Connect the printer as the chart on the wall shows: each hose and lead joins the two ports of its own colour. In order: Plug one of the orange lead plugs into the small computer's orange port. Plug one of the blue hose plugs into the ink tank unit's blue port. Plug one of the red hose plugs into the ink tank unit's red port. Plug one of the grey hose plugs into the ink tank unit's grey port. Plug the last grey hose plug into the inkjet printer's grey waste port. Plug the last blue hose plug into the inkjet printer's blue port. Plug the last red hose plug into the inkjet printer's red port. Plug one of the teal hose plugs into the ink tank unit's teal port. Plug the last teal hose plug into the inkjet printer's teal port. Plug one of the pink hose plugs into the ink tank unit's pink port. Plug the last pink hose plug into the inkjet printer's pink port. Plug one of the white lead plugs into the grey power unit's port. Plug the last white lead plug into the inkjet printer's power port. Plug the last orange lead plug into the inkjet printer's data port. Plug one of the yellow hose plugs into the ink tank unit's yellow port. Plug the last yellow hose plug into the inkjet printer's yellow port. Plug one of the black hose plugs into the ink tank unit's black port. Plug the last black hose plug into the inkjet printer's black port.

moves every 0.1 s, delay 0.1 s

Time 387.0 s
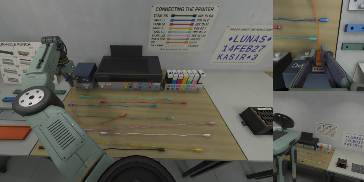C545 R400616384500600498400500501012e429568302 E500545

hold
hold
R501501509
R501501506
R501501506
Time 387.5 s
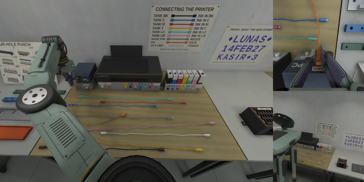C545 R399616385500600497400500501012e431568303 E500545

R501501506
hold
hold
R501501503
R501501500
R500501497
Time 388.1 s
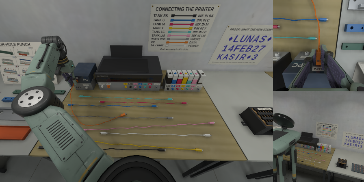C545 R400616384500600499400500501012e429568301 E500545

R500500494
hold
R500500498
hold
hold
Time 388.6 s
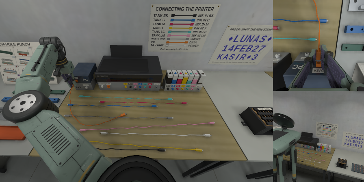C545 R400616382500600500400500501012e427568297 E500545

hold
hold
R499499499
hold
hold
hold
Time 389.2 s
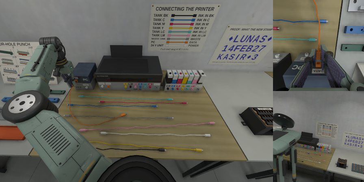C545 R399616382500600500400500501012e426568297 E500545

R500499502500498500500
R500498504500496500500
R501498505
R501499506
R500500507
R501500508
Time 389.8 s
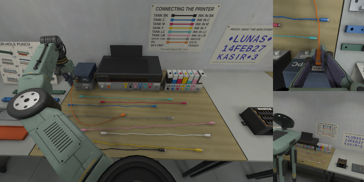C545 R400615384500600500400500497012e428568299 E500545

R500500509
R500500510
R500500509
hold
R500500502
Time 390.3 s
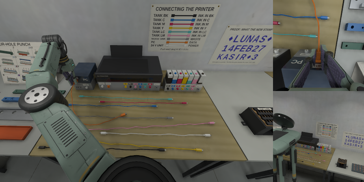C545 R400615386500600498400500497012e432568304 E500545

R500500499
R500500498
hold
hold
hold
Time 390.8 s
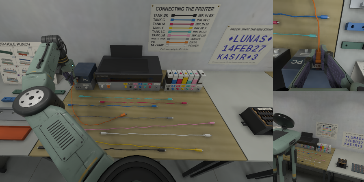C545 R400616386500600501400500497012e430568301 E500545

R500500500499500499510
hold
R500500501500500500500
R500500500
hold
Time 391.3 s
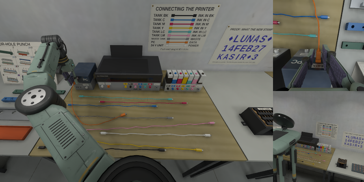C545 R400616386500600500400500497022e430568302 E500545

hold
hold
R500489501e504490502
R503479499500500500528
R517476490500501500500
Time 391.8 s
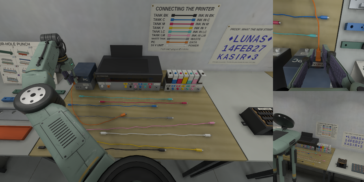C545 R400612386500600500400500497022e431566302 E500545

R533482481500504500500
R549492480500510500500
R560502484500515500500e485501475
R564508487499520499500e491504484
R565509486499523499500e495505493
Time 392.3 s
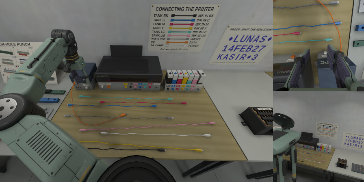C545 R423608378499600501401499514050e423564289 E500545

R565509486499526499500e498506498
R565509487499527499500e501506504
R567509487499529498500e503506508
R566508487499530499500e505505511
R566509487500531499500e508506516
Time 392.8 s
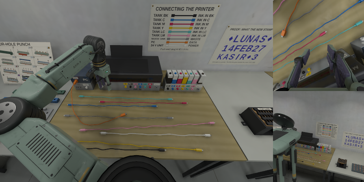C545 R455612371499600500417499555050e422566288 E500545

R566509487500531499500e510506519
R564509487499530499500e514506524
R564508487499529499500e517507527
R565509486499527499500e521504529
R564509487500524499500e524503530
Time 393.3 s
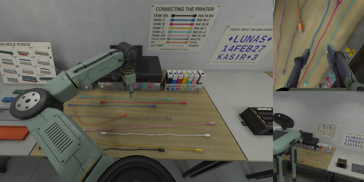C545 R490616364499600500460500592050e429569300 E500545

R564509487500522499500e528504532
R560511488500519499500e530505531
R548518490500515499500e526509525
R532521493500509500500e517509516
R515514497500504499500
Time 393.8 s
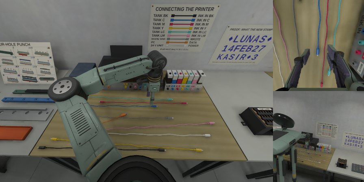C545 R524624357499600500499500600050e443571316 E500545

R504504499500501499500
R500500500
hold
R500502500500500500468
R500509501
R500517501
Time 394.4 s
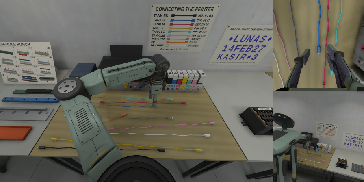C545 R526627357500600500501500600050e445573318 E500545

R500522501
R500523501500501500500
R500519500
R500513500
R500506500
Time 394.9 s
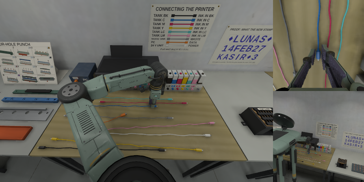C545 R526637357500600500502500600018e445579318 E500545

hold
R499501500500500500491
R499501500500500500491
R500501500500500500491
R500500500500500500486
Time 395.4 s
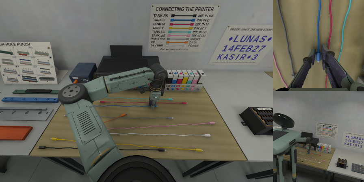C545 R526639357500600500502500600014e445580318 E500545

hold
hold
R500500500
hold
hold
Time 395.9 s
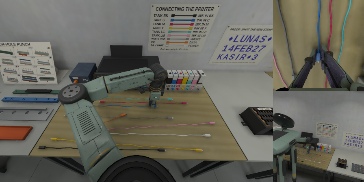C545 R526639357500600500502500600011e445580318 E500545

hold
R501485500500496500500e500489500
R503470501500490500500e503481502
R510465504500479500500e509479506
R517471507500469500500e515482510
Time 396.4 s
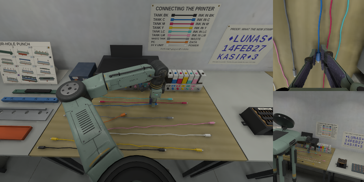C545 R527632357500600500495500600011e445576318 E500545

R521480508499464500500e521485513
R524487509500463500500
R525494509500463500500
R526498510500463500500
R526500510500463500500e523492511
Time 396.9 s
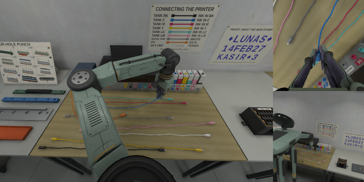C545 R538622362500600500435500576011e456568325 E500545

R527500510501462500500
R530500511501462499500
R533502514501464499500
R536511520500474500500e538502513
R535519523500485500500e539506512
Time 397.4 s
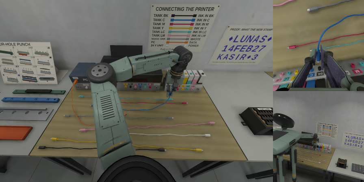C545 R552622367500600500403500522011e472566332 E500545

R523522520501493500500
R509521514
R501513507
hold
hold
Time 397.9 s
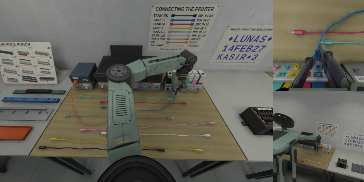C545 R565632377500600500400500502011e484571336 E500545

hold
R500499501500498500500
R500499502500497500500
R500500505500498500500
R500500509
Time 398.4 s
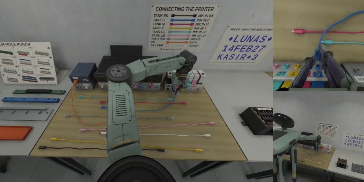C545 R564632378500600500400500500011e484571336 E500545

R500500509
R501500507
R501500506
R500500507
R500500508
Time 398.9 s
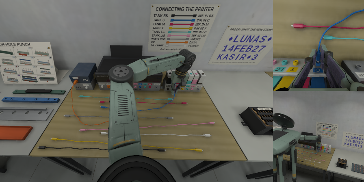C545 R565632381500600500400500499011e487571336 E500545

R500500510
hold
hold
R500500501
R500500499
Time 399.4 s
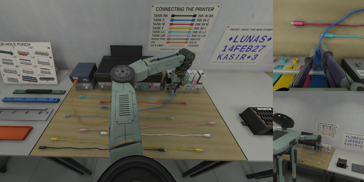C545 R565632383500600499400499499011e488572337 E500545

R500500498
hold
hold
R500499499
R500499500500500500511
hold
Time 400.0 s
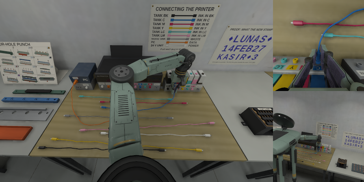C545 R565632383500600500400500499011e487572336 E500545

hold
hold
hold
hold
R500490500e500492499
R501479498500500500528e500485498
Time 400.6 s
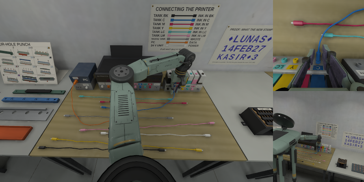C545 R565632383500600500400500499022e487572336 E500545

R505475486500503500500
R510478474499509500500
R511487476499520500500
R510495484500531500500e502498500
R508500489500536500500e504500501
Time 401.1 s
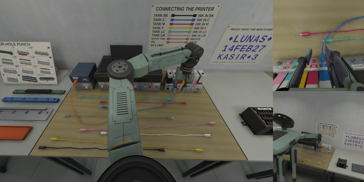C545 R568621375500600500401500515042e487566336 E500545

R507501490500537500500e503503501
R506501491499537500500e503504501
R506501491500537500500e502504501
R506502492500536500500e503503501
R507503491500536500500
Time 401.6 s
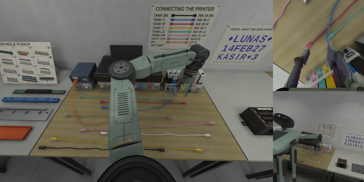C545 R572621370500600500429500570050e488567336 E500545

R507504491500536500500
R507506491500536500500
R505510493500529500500e503504501
R504514495500519500500
R502510497500510500500
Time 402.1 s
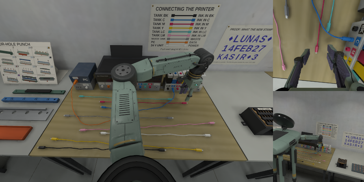C545 R575625365500600500492500600050e490570337 E500545

hold
hold
hold
R500508500500500500467
R500517500
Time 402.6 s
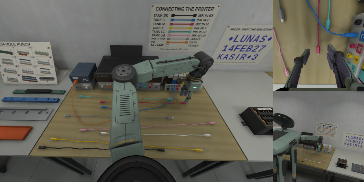C545 R576627364500600500501500600050e490571337 E500545

R500522500500501500500
R501522500
R501518500
R500512500
R500506500
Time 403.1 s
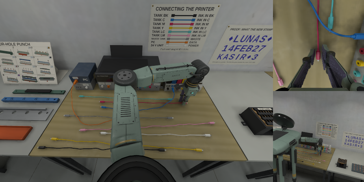C545 R576638364500600500503500600017e490577337 E500545

R500502500
R500501500500500500491
R500501500500500500491
R500501500500500500484
hold
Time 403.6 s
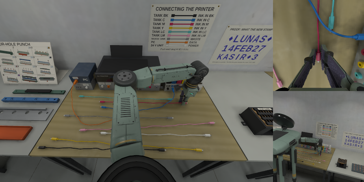C545 R576639364500600500503500600012e490578337 E500545

hold
hold
hold
hold
hold
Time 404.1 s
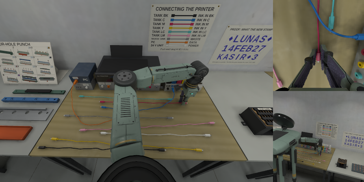C545 R576639364500600500503500600011e490578337 E500545

hold
R500489500500496500500e501491500
R500478501500490500500e500485500
R500477501500479500500e499487499
R499483501500468500500e500489499
R499487502500463500500e502492500
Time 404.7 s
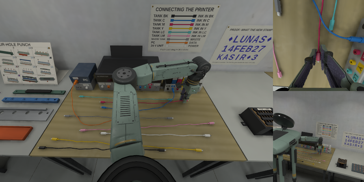C545 R576632364500600500486500599011e490574337 E500545

R500488502499463500500e502494500
R500489502500462500500e500492499
R499491503500463500500e500492499
R498490505500463500500e500492499
R498490506500462500500e500493499
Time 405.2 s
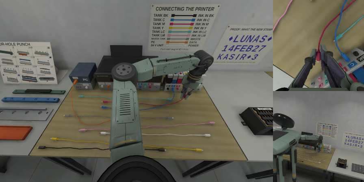C545 R576626365500600500425500566011e490569337 E500545

R498493508500462500500e500494499
R497497513500465500500e503496500
R495508522500474500500e504502501
R494519529500485500500
R496524525500493500500
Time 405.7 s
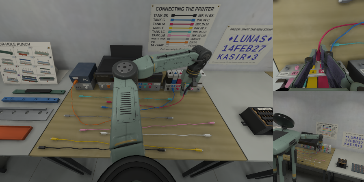C545 R574623370500600500401500511011e491567337 E500545

R499521515
R500511506501500500500
R500504502
hold
hold
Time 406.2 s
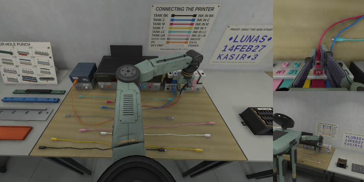C545 R573632379500600500400500502011e493572337 E500545

R500500502500498500500
R501500503500497500500
R501500505500498500500
R500500506
R500500506
R500499507
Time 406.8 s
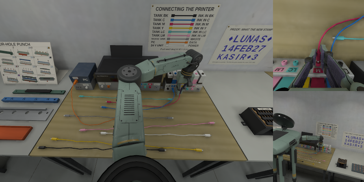C545 R573632381500600499400500499011e494572337 E500545

R500500509
R500500511
hold
hold
R500500502
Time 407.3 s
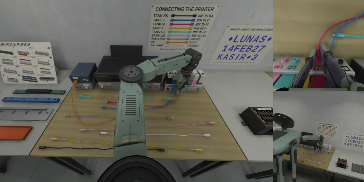C545 R573632383499600498400499499011e496573338 E500545

R500500499
hold
hold
hold
hold
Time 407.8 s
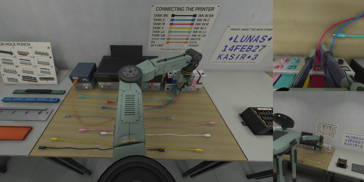C545 R573632383500600500400500499011e495573337 E500545

R500499499
hold
hold
hold
R500499500500500500511
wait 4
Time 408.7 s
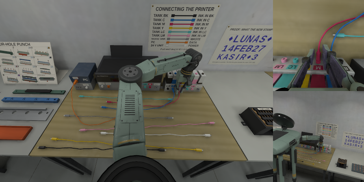C545 R573632383500600500400500499022e495573337 E500545

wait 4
R500501501
Re501497500
hold
hold
R500489500
R499478497500500500528
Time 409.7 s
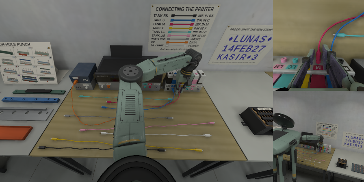C545 R573632383500600500400500499022e495572337 E500545

R493475482500503500500
R486478466500509500500e471487495
R480486460500520500500e463491493
R478495462499531500500e466496493
R479500467499537500500e469501493
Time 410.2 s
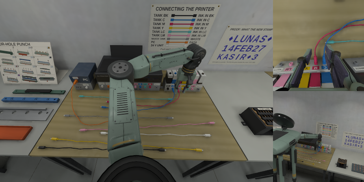C545 R568621371500600501401500514043e485566336 E500545

R481501470499539501500e475504494
R483500472499538501500e479503494
R484501473499538500500e480505494
R483501473499537500500e479506493
R483501472499537501500e480506493
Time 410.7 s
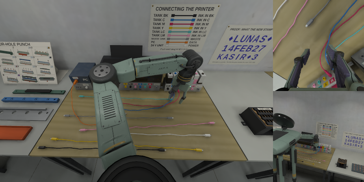C545 R558621355500600501434500575050e470567332 E500545

R481502470499538501500e480506492
R481505469499536500500e479509491
R483512473499528500500e481511492
R487517479499520500500
R494512489500510500500
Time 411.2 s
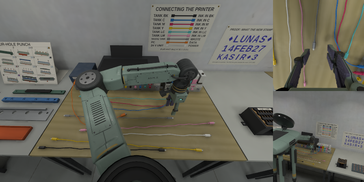C545 R548625339500600500493500600050e459572327 E500545

hold
R500500500
hold
R500502500499500501467
R500509500
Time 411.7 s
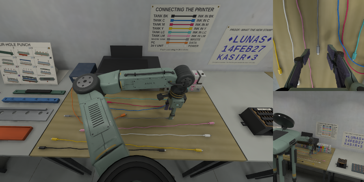C545 R547628336501600500502500600050e457574326 E500545

R500517500500500500500
R500522500
R500522500
R500517500
R500511500
